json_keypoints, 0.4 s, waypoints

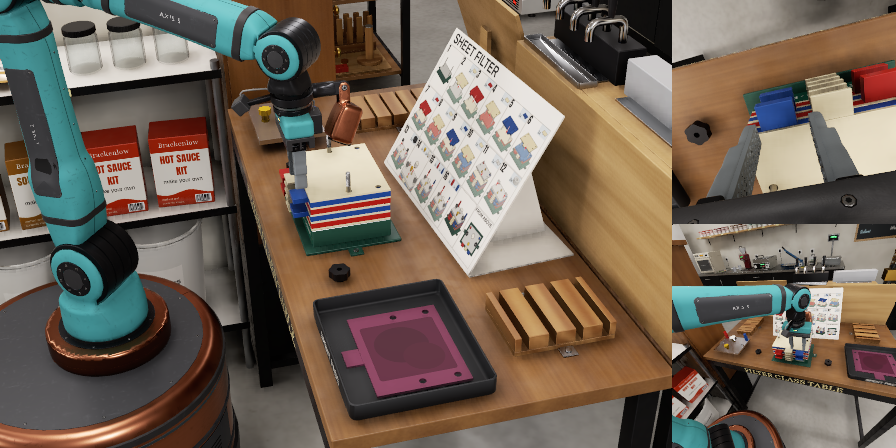R 391 -355 129, 0 -1 -100, 18 98 -1, 42. Camera -73 -1692 897, 31 79 -52, 92 -39 -4
{"arm": {"points": [390.1, -354.2, 249.3, 385.1, -385.8, 129.5, 396.3, -324.5, 129.1]}}

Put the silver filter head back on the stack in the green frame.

{"arm": {"points": [428.1, -194.9, 281.9, 422.9, -226.4, 162.1, 434.2, -165.1, 161.8]}}
